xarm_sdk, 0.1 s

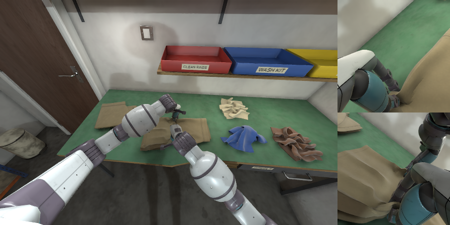R 580 13 822, 16 4 -99, 97 18 16, 4, tips 22 45 152, 28 70 153, 5 70 153. L 742 17 832, -5 2 -100, -97 23 6, 0, tips 20 -49 152, 31 -66 155, 4 -64 155. Base. Head 6 46. Camera 182 8 1469, 70 7 -71, 10 -100 0
right.set_servo_cartesian([580.1, 12.8, 821.6, 170.5, -0.3, 100.5])
right.set_gripper_position(29)
right.move_thumb(21.9, 45.4, 151.6)
right.move_index(28.1, 69.5, 153.5)
right.move_middle(5.1, 70.4, 152.9)
left.set_servo_cartesian([742.3, 16.9, 832.2, 176.8, 0.3, -103.6])
left.set_gripper_position(0)
left.move_thumb(19.9, -48.6, 152.3)
left.move_index(31.5, -65.7, 154.9)
left.move_middle(3.6, -63.9, 154.6)
base.move(0.0, 0.0, 0.0)
head.move(5.6, 45.7)

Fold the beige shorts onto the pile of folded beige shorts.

right.set_servo_cartesian([582.3, 11.4, 816.3, 170.6, -0.1, 100.4])
right.set_gripper_position(0)
right.move_thumb(25.3, 73.7, 140.1)
right.move_index(28.6, 50.4, 145.4)
right.move_middle(5.9, 61.8, 148.9)
left.set_servo_cartesian([743.1, 16.9, 831.2, 176.7, 0.3, -103.6])
left.move_thumb(24.9, -80.4, 138.2)
left.move_index(28.4, -42.6, 143.9)
left.move_middle(6.5, -51.3, 147.8)
base.move(0.2, 0.0, 0.0)
